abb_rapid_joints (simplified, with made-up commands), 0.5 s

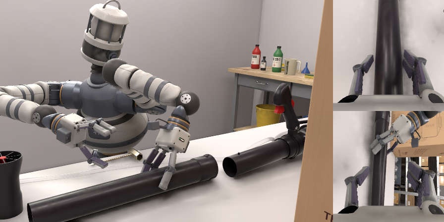R joints 119 16 85 90 91 11 -80, 498 191 106, 28 93 -24, 16 20 97, 95. L joints 144 -19 -67 102 99 -83 50, 515 333 37, 53 -26 -81, -69 -69 -23, 76. Torso joints 372. Camera 1298 505 421, -95 -18 -24, -19 98 3
T_ROB_R: MoveAbsJ [119.3,15.9,85.1,90.2,91.1,10.9,-79.9], v10, fine, tool0;
T_ROB_R: g_MoveTo 95.0;
T_ROB_L: MoveAbsJ [144.4,-19.0,-67.3,102.1,98.7,-82.9,50.2], v10, fine, tool0;
T_ROB_L: g_MoveTo 76.0;
Set_torso [371.7];

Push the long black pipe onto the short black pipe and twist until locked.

T_ROB_R: MoveAbsJ [119.4,15.9,85.1,90.3,91.1,10.9,-79.8], v10, fine, tool0;
T_ROB_L: MoveAbsJ [145.9,-18.4,-65.5,102.2,97.6,-81.3,49.9], v20, fine, tool0;
T_ROB_L: g_MoveTo 32.0;
